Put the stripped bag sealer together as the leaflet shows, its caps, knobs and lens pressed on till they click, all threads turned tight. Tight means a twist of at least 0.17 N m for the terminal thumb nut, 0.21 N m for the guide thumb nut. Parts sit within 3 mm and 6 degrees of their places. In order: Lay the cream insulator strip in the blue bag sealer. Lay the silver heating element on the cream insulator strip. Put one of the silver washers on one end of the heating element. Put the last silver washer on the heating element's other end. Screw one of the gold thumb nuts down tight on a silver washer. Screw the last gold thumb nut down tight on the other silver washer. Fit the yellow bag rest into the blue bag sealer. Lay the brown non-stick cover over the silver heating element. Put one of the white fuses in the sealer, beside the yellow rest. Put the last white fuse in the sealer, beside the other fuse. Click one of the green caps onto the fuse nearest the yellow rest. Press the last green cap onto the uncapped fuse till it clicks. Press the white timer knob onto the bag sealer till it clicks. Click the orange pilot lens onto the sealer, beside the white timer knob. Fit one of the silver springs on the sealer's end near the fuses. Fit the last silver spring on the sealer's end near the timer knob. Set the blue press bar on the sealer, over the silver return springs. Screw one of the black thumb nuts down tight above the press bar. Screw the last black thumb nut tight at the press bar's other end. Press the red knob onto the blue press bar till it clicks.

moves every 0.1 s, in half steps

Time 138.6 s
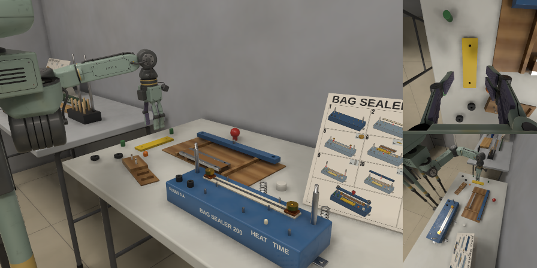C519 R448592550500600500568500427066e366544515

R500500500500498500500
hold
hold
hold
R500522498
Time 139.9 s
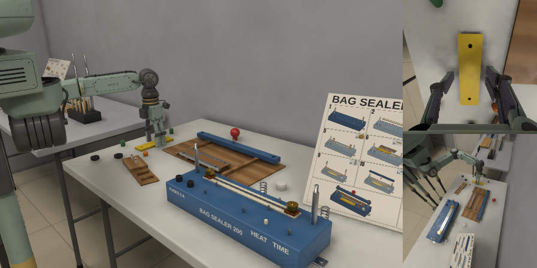C519 R448610550500600500569500427066e365553515

R500500500500500500470
hold
hold
hold
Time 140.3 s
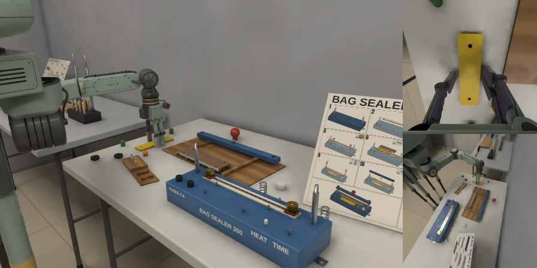C519 R448610550500600500569500427051e365553515

hold
hold
hold
hold
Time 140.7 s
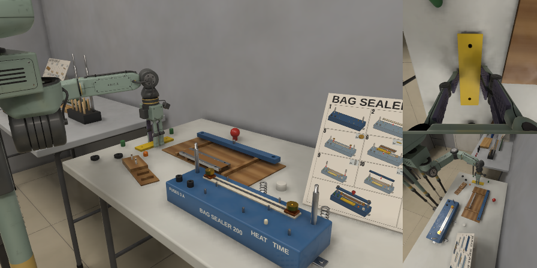C519 R448610550500600500569500427043e365553515

R500498500500500500492
hold
hold
R500500500
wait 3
R500480500
R500456498
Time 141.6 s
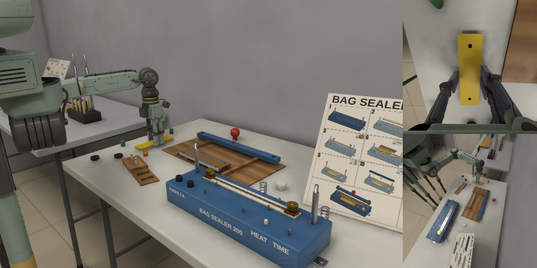C519 R448607550500600500569500427043e365552515

R503428484500496500500
R508416465500490500500e499452496
R514430436500480502500
R520456412500472502500
